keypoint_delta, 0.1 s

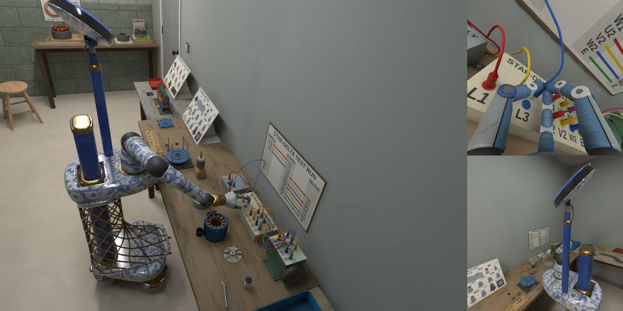R 218 1189 1218, 91 22 34, 39 -19 -90, 5, tips 0 -12 145, 7 7 143, -5 7 143. Base. Camera 1302, 7 59 80, 99 -11 0

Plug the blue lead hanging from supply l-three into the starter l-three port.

R496506498502497496498499504t500514492i487489490m511489491 B500500500
